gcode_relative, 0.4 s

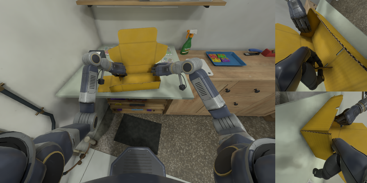R 604 -140 57, 72 -8 -69, -1 99 -12, 59, tips 15 11 124, 21 84 125, 4 85 126, -12 85 122, -28 85 109. L 587 125 33, 41 5 -91, -15 99 -1, 0, tips 13 -35 106, 20 -49 107, 7 -46 59, -10 -43 56, -22 -41 51. Base. Camera 105 2 506, 60 1 -80, 2 -100 0

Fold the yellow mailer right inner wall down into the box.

T1 G91 G1 X-0.9 Y7.9 Z-3.4 A0.0 B0.0 C0.0 S51.1
T1 M100 (thumb) 0.1 5.7 0.0
T1 M100 (index) 0.1 6.2 -0.2
T1 M100 (middle) 0.0 3.1 0.0
T1 M100 (ring) 0.4 2.2 0.1
T1 M100 (little) -0.1 0.2 -0.1
T2 G91 G1 X-0.1 Y-0.5 Z0.1
M100 (base) 0.0 -0.1 0.0
